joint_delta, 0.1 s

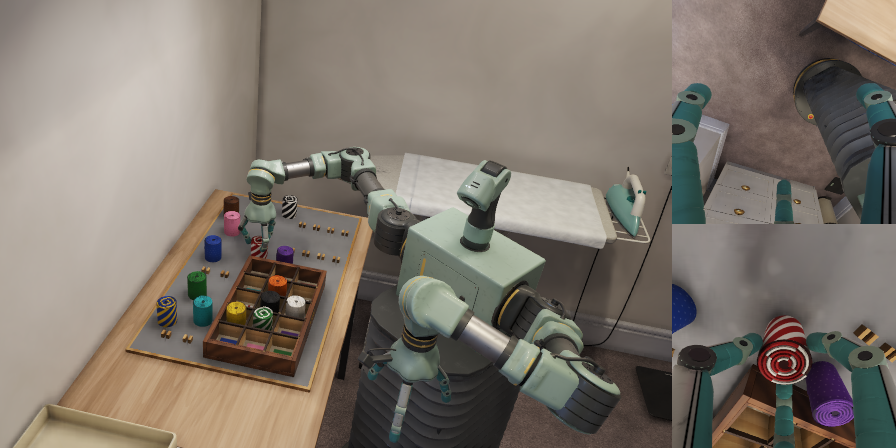R joints 91 122 -96 99 -123 102 -5, 117 -678 876, 0 0 -100, -66 75 0, 50, tips 0 -32 147, 29 17 148, -29 17 147. L joints 117 37 -86 106 -109 129 -63, 422 163 1126, 0 0 -100, 0 -100 0, 142, tips 0 82 147, 71 -41 147, -71 -41 147. Torso joints 322. Base. Camera 1119 604 2014, -61 -58 -54, -73 67 10

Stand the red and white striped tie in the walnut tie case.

R493501512500502507496484t500510496i486491494m513492494 B500500500
